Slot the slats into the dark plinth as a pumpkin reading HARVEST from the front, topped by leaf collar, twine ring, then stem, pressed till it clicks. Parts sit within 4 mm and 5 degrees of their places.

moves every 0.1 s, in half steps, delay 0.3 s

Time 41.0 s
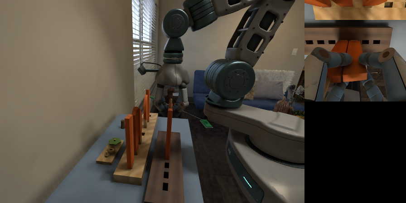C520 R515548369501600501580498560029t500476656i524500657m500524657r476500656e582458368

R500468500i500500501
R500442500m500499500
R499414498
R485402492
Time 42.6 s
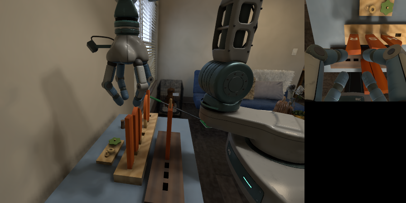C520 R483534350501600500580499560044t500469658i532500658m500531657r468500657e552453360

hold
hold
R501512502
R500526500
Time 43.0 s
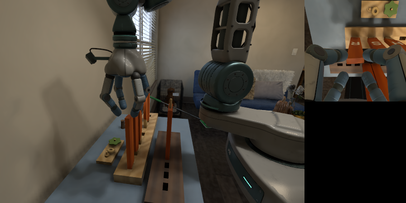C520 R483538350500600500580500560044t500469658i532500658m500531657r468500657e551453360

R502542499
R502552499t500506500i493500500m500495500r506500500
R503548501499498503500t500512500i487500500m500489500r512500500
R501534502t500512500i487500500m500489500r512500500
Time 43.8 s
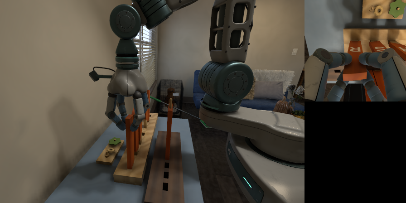C520 R483551351499600500580501560023t500479658i521500658m500522658r478500658e547453359

Rt500524486i466500476m500468478r534500477
R500500500i466500476m500467477r534500477
Rt500522487i466500476m500467477r534500477
R500490500
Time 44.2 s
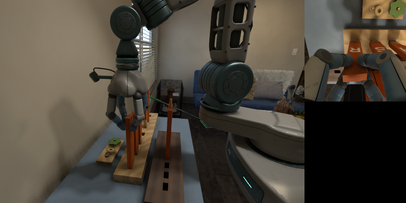C520 R483551351499600500580501560018t500482656i518500657m500519657r481500657e548453359

R500470500
R500454500500498500500e515500508
R500450500500492500500
R502460499500480500500
R502474499502470499500
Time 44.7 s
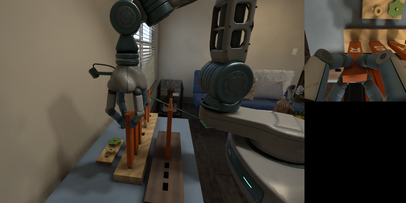C520 R483545350499600500580501561018t500482656i518500657m500519657r481500657e550453360

R504484498501462497500
R504486500499460498500
R506486499500460500500
R508486498500462500500
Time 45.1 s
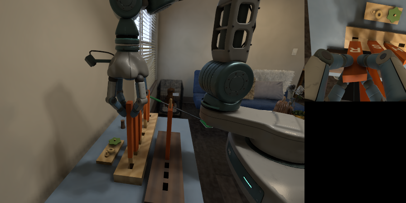C520 R484539350500600500566500575018t500482656i518500657m500519657r481500657e552453361

R510488497500462500500
R511490499500460500500
R513492498500460500500
R513494498499462498500i466500475m500467476
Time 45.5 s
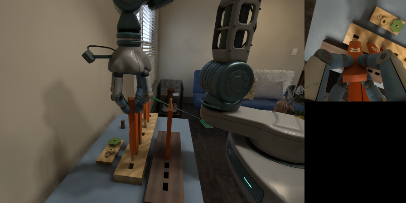C520 R485536350500600500542500591018t500482656i518500657m500519657r481500657e554453362

R513494498499462498500
R514494498500460500500
R516496497500460500500
R516498497500462500500
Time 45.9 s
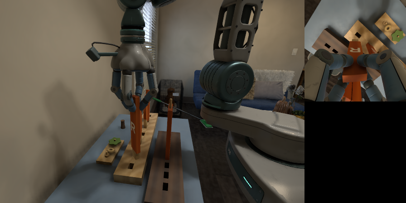C520 R488535350500600500514500599018t500482656i518500657m500519656r481500657e557453364

R514500498500462500500
R514500498500460500500
R514500498499460498500
R514500498499462498500
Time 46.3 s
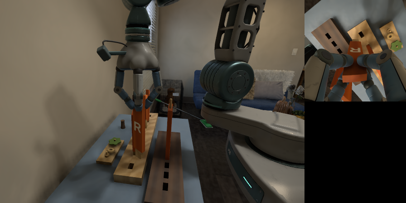C520 R491534349500600500485500599018t500482656i518500657m500519656r481500657e560453365

R514500498500462500500
R514498498500460500500
R514498498500460500500
R514500498500462500500
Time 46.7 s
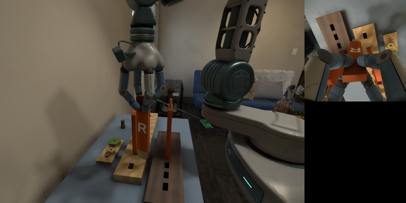C520 R494535349500600500458500591018t500482656i518500657m500519656r481500657e562454367

R514500498500462500500
R514500498500460500500
R514500498502460499500
R514500498502462499500
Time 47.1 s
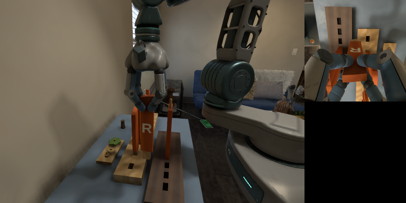C520 R497534348500600500433500575018t500482656i518500657m500519656r481500657e565454368

R516500497499462498500
R516500497499460498500
R514500498500460500500
R514500498500462500500t500521488i466499475r534499476
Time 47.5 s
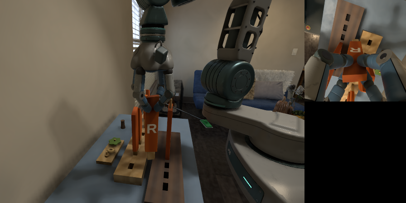C520 R500535347500600500415500552018t500482656i518500657m500519656r481500657e567454370

R514500498500462500500
R514500498500460500500
R514500498500460500500
R514498498500462500500
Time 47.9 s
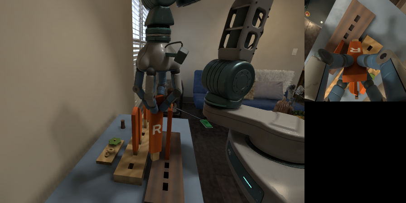C520 R504535347500600500403500526018t500482656i518500657m500519656r481500656e569454372

R514498498500462500500
R516500497499460498500
R516502497499460498500
R514502498500462500500
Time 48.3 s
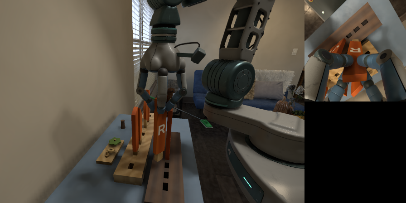C520 R506534346500600501400500497018t500482656i518500657m500519656r481500656e572455373

R513502500500462500500
R513502500500460500500
R513506500500460500500
R512510501500462500500
